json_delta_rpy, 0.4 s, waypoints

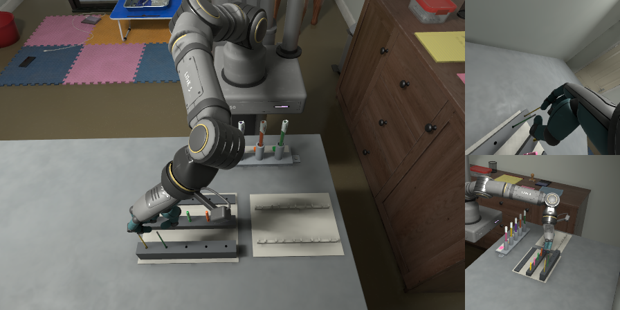R 627 -174 122, 3 -10 -99, 28 -96 11, 6, tips 15 25 91, 15 53 92, 6 36 62. Base. Camera 839 -30 602, -62 -1 -79, 0 100 -2

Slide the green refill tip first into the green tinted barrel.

{"arm": {"position": {"x": 2.1, "y": -3.0, "z": -23.2}, "thumb": {"thumb_x": 0.0, "thumb_y": -0.1, "thumb_z": 0.0}, "index": {"index_x": 0.0, "index_y": 0.0, "index_z": -0.1}, "middle": {"middle_x": 0.0, "middle_y": 0.1, "middle_z": -0.6}}, "base": {"forward": 0.1, "left": 0.0, "turn_left": 0.0}}
